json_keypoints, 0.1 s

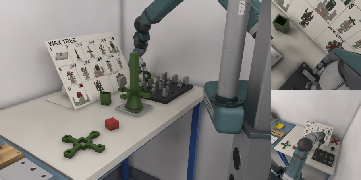R 378 433 886, -25 -45 -85, 44 74 -52, 14, tips 14 27 124, 15 67 126, 7 44 74. Base. Camera -727 365 1220, 94 8 -34, 9 -100 1
{"arm": {"points": [408.3, 487.1, 988.5, 370.7, 420.2, 894.7, 385.5, 445.2, 877.1], "thumb": [14.5, 26.6, 124.2], "index": [15.1, 67.1, 125.5], "middle": [6.5, 43.8, 73.8]}, "base": [0.0, 0.0, 0.000]}

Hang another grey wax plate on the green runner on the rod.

{"arm": {"points": [408.2, 487.1, 968.8, 370.9, 420.5, 874.6, 385.7, 445.4, 857.2], "thumb": [14.6, 26.3, 124.2], "index": [15.0, 67.0, 125.5], "middle": [6.5, 43.9, 74.0]}}
